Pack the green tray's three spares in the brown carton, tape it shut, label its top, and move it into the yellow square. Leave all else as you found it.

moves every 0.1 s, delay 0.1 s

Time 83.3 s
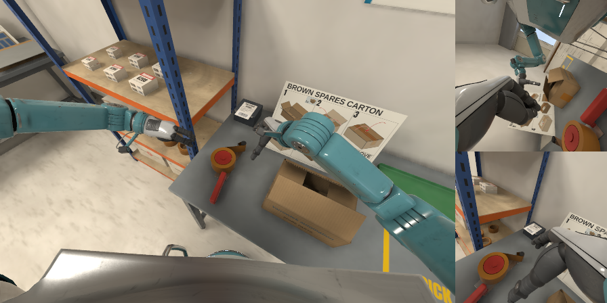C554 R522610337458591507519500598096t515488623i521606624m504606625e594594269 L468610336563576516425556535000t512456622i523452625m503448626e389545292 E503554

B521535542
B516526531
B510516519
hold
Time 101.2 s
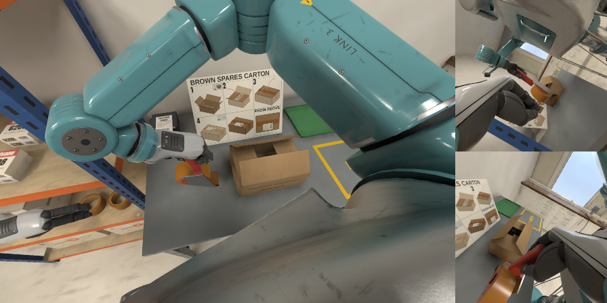C555 R478590306498597526600500508016t515531624i520561624m504563625e510520321 L408613279545576548418556489000t512458622i522451625m504449626e371547201 E471555

R503494495500504501500 L510499505497497498500
R505489491500508501500e502488497 L521499511494495497500t500506501i501495501m500494501
R506486489501509501500e501481493 L526499513492494496500t499526503i502475503m499475503
R506486488501510501500e503481494 L525499513492494496500t498543501i501457501m499458501
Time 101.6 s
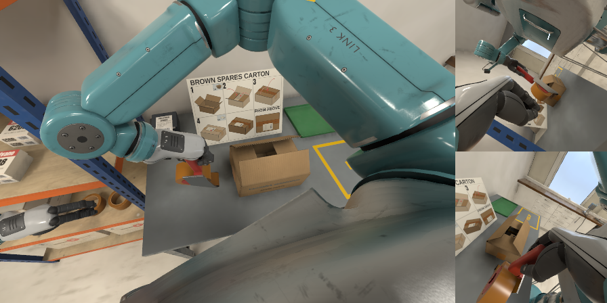C555 R479587304499597526600501501016t515531624i520561624m504562625e511516319 L414613282545577545420557482000t512461623i522450626m504445626e371548203 E471555

R508483485500513501500e505486497 L524498512492494496500t501540499i501456499m500467499
R511480483500516502500e509487500 L525498513493494496500t502524498i498476496m501483498
R514479483500517502500e512486501 L525499513493493496500t503510499i498490497m501491498
R516479484500518502500e514487502 L525499512492493496500
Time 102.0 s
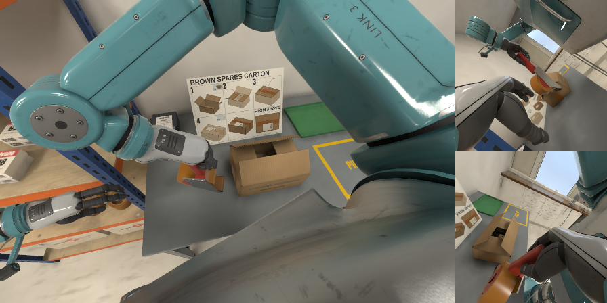C555 R484580297502596526598503481016t515531624i520561624m504563625e514510319 L425613287546579540426559468082t512504624i522406626m504408627e371548208 E471555

R517482487500518502500e517487503 L525498512492494496500t501500501m500496499
R518484490500518502500e521493508 L524498513493494496500i500499500
R521487495500518502500e525497511 L524499513493494496500t501499500
R524490498500519501500e529496511 L525499513493494496500t501499500
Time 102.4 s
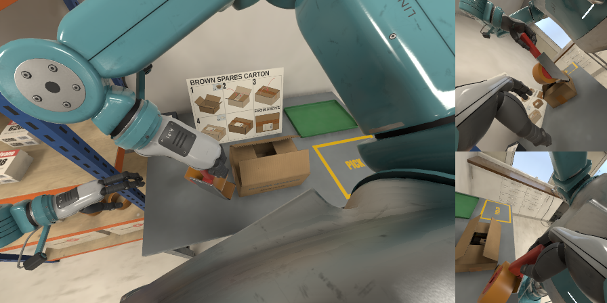C555 R492572292507597525588506453016t515531624i520561624m504563625e523506322 L437612293547581534434559453087t514505624i521403625m504403625e372549214 E471555

R527492502501519501500e533493509 L525499513492494496500t501499500
R528493504501519502500e538494509 L525499512492494496500
R529495506500519502500e543496509 L524498513493493496500
R531496508500518502500e546498507 L524499512493493496500
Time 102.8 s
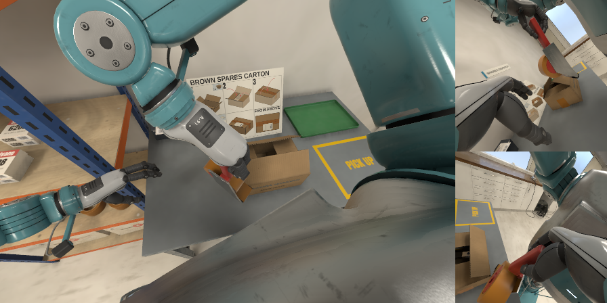C555 R504570293511597523571508430016t515531624i520561624m504562625e539504326 L447612299549582529442556441086t515504624i521403625m504403625e373552221 E471555

R532497510500518501500e548501505 L524499513493494496500
R532498511500519501500e550504503 L525499513493494496500
R532499512501519501500e551506500 L525500513493494495500
R532499511501518502500e551508496 L524500512493494495500
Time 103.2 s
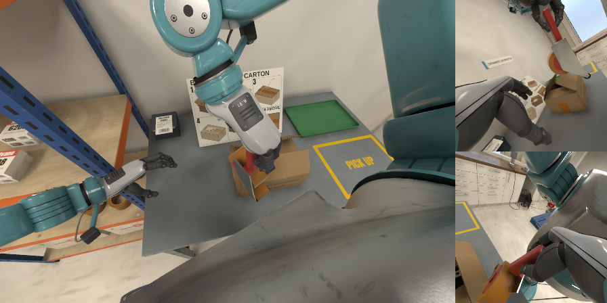C555 R517569297514597519552509415016t515531624i520561624m504562625e561506328 L457612303551582525450552431086t515504624i521403625m504403625e377557227 E471555

R532499511501518502500e552511493 L524501513493493496500
R532498511501518501500e552514490 L524500513492493496500
R533499511501518501500e550517486 L524501513492494496500
R532499512500518501500e549520483 L524501513493494496500
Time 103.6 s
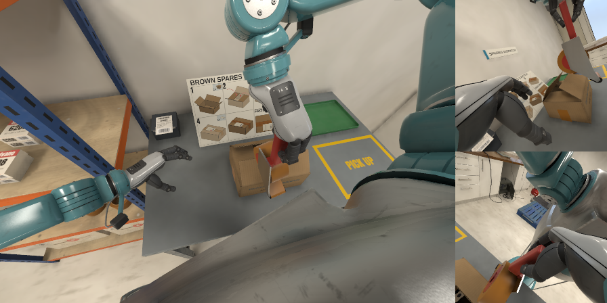C555 R531569302516597516527511404016t515531624i520561624m504562625e584512324 L467612309554581520460546421086t515504624i521403625m504403625e381564234 E471555

R532498512500518501500e547522480 L525501512493494496500
R532498511501518501500 L524502512493493496500
R532499511501518501500 L524502513493493496500
R532499511501518501500 L524502513493494496500
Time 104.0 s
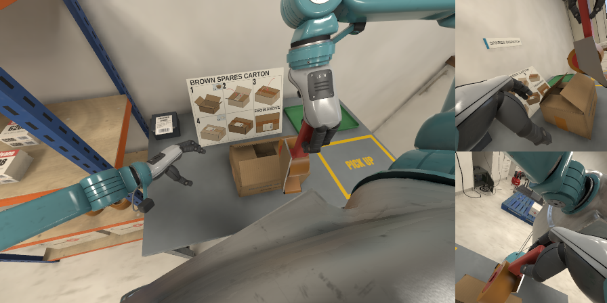C555 R545569307517598511500511401016t515531624i520561624m504562625e604524314 L478613314558580517471539413086t515504624i521403625m504403625e388572241 E471555

R532498512501518501500 L524502513492494496500
R532498512501518501500 L524502512492494496500
R528499510501516501500 L521502511494494497500
R523499508501513500500 L518501509495495497500
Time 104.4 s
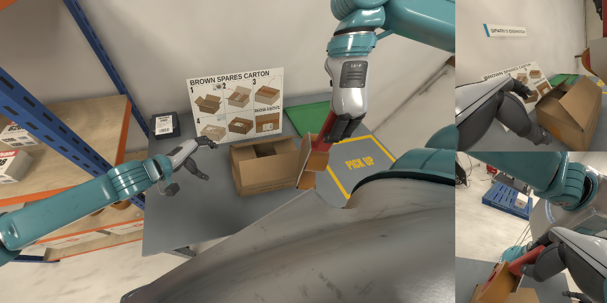C555 R558569311516598507473511404016t515531624i520561624m504562625e615538303 L488614319561578512480530407086t515504624i521403625m504403625e397578247 E471555

R520498508501511500500 L515502508495496498500
R518498507501510500500e509508487 L513501507496496498500
R516499506500509500500e508498485 L512501506497497498500e508504503
R515499505500508500500e508494486 L511501505497497498500e510505506
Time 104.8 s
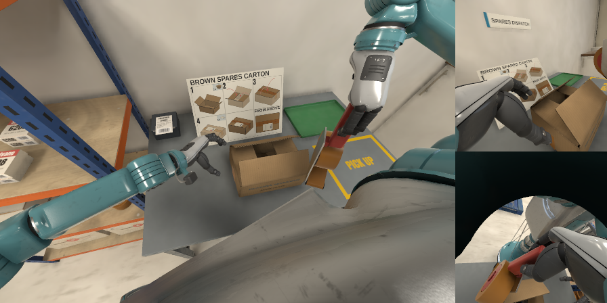C555 R567570315516599504456511411016t515531624i520561624m504562625e619543296 L495615323563577511488524404086t515504624i521403625m504403625e403581251 E471555

R514499505501508500500e507497488 L510501505497497498500
R517498508501511500500e507498485 L513501507496497498500e506503503
R523499511501515501500e508498482 L518502510494495497500e519506510
R528501513501518501500e507498480 L523502512493494497500
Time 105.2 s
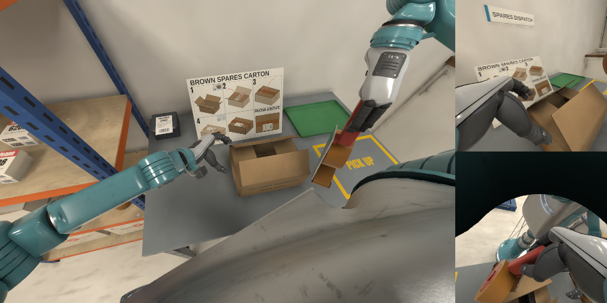C555 R576570318515599501442510419016t515531624i520561624m504562625e622542289 L501615326565575509494517402086t515504624i521403625m504403625e409583254 E471555

R528502515501519501500e506497482 L525502512493494496500
R525502517500518501500e504496488 L524502512493494496500
R521503519501518501500e502495493 L524502513492494496500
R516505521501518501500e501493496 L520502510494495497500
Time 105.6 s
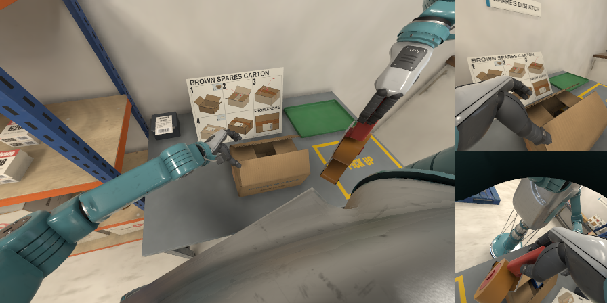C555 R585571324513599498424508436016t515531624i520561624m504562625e624540283 L510616331568573507502508400086t515504624i521403625m504403625e421585259 E471555

R513507522501518501500e500496500 L510501505497497499500
R508508524501517501500
R504509526501517501500
R502509524501516501500
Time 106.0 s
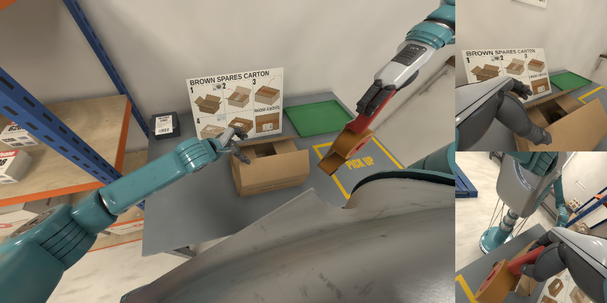C555 R590574334510599496410507458016t515531624i520561624m504563625e624539285 L514616333569572506506503400086t515504624i521403625m504403625e424585261 E471555

R501508519501512501500 L500500500
R500506515501510500500
R499505515500509500500
R499504512500507500500
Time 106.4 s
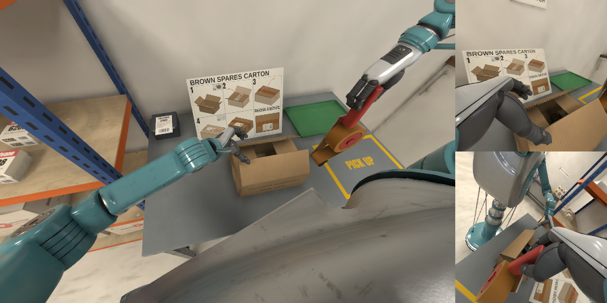C555 R590578342507600494403506475016t515531624i520561624m504562625e623539287 L514616333569572506506503400086t515504624i521403625m504403625e424585260 E471555

R500502507
R500500501501501500500
hold
R500498499
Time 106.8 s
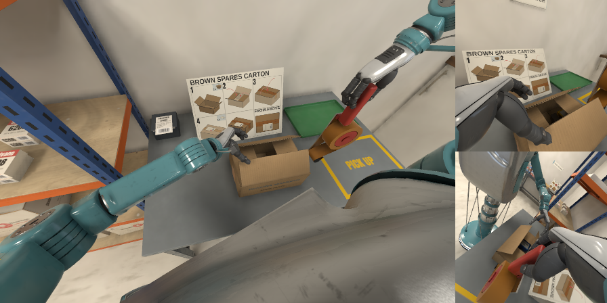C555 R590580345506600494402505480016t515531624i520561624m504562625e623539288 L514616333569572506506503400086t515504624i521403625m504403625e424585260 E471555

hold
hold
R500498500
hold
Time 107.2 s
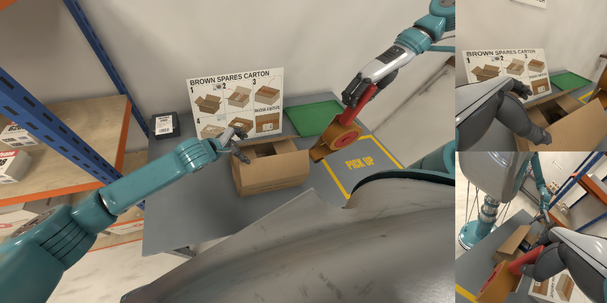C555 R590579345506600495402505480016t515531624i520561624m504562625e623539288 L514616333569572506505503400086t515504624i521403625m504403625e424585260 E471555

hold
hold
hold
hold
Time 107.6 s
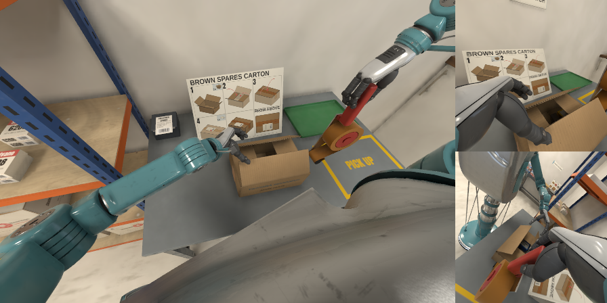C555 R590579345506600495402505480016t515531624i520561624m504562625e623539288 L514616333569572506506503400086t515504624i521403625m504403625e424585260 E471555

hold
hold
hold
hold
